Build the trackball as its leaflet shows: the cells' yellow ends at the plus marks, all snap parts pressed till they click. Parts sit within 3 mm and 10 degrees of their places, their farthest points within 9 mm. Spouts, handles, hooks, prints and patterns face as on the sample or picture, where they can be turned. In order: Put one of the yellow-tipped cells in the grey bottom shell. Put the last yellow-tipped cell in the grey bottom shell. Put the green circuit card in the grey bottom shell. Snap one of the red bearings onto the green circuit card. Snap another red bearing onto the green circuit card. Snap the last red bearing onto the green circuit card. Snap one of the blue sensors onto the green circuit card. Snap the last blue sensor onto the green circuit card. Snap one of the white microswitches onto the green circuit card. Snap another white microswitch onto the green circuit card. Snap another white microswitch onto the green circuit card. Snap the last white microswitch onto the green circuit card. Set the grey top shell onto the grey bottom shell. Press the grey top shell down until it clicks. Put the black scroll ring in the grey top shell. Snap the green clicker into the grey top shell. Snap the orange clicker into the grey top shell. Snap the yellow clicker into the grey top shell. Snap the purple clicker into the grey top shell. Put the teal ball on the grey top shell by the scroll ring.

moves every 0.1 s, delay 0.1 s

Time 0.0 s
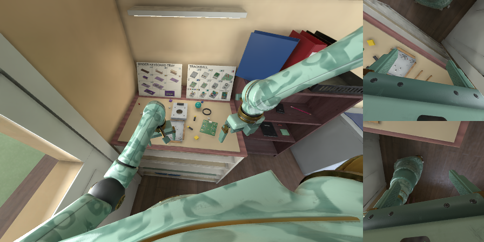C551 R554611310500600500596500527110e602503297 L476639321500600501404501472110e446603257 E484551

hold
R501499500
R504499503501499500500
R508498507502498500500
R514497512503497499500 L500499499
R520496515504495499500
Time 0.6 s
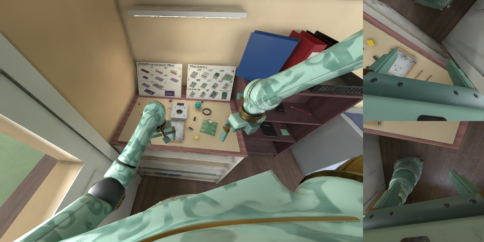C551 R558610313501600502595498530110e605504294 L476639321500600501404501472110e446603257 E484551

R525496517504493500500
R530496518504492499500
R533498517505490499500
R533501515504487499500e528519474
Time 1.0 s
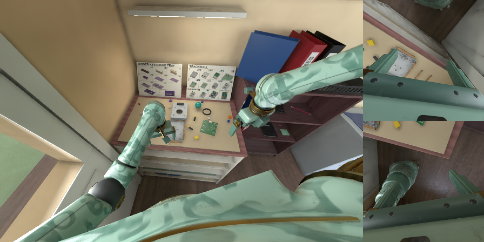C551 R570609321500600509591496542110e616507284 L476639321500600501404501472110e446603257 E484551

R532505512503485500500e527526474
R530511508502482500500e525532476
R524517505501479500500e522537479
R515522504500475502500e518543483
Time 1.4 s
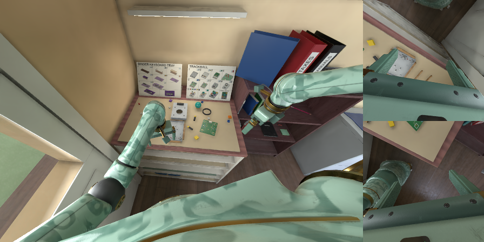C551 R582612325497599511579495562110e627521273 L476639321500600501404501472110e446603257 E484551

R504528502500471503500e512549490
R493531502500467503500e507551498
R482533503500463503500
R471532504501460504500e493549512
